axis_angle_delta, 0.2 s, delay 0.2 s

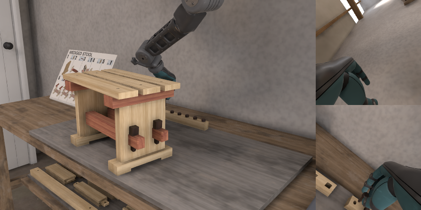R 357 -213 113, -6 -6 -100, 70 -71 0, 6, tips 14 36 124, 25 58 126, 6 55 125, -10 43 56. L 391 -264 987, 69 -72 0, 64 61 -47, 22, tips 16 -21 124, 15 -72 125, 7 -43 74, -10 -40 66. Base. Camera -875 -135 422, 96 -4 -27, -4 -100 0

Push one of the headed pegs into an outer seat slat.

right position: -1.5 1.6 3.8; rotation: 0.23 -0.16 0.96 2.4; gripper: 0.0; thumb: 0.3 1.3 -0.4; index: -0.3 -1.0 -0.4; middle: 0.0 -0.3 -0.1; ring: 0.0 0.0 0.0
left position: 0.0 0.0 0.0
